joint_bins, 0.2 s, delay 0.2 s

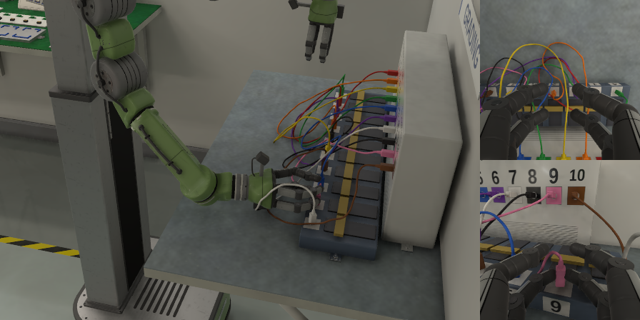R joints 23 -23 19 62 139 -54 -35, 504 -214 72, 97 24 -3, 24 -97 5, 24, tips 19 -20 147, 18 20 147, -18 12 146, -18 -12 146. L joints -6 -30 89 54 69 -157 -18, 444 159 240, -4 0 -100, 3 100 0, 28, tips 19 22 146, 18 -22 146, -18 -22 146, -18 22 146. Torso joints 835. Base. Camera 576 -1235 816, -19 81 -55, 97 25 2

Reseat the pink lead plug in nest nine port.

128 129 128 127 128 128 128 20 128 129 128 128 127 128 128 128 128 128 128 128 128 129 127 127 128 128 128 56 128 128 128 128 128 128 128 128 128 128 128 128 128 128 128 128
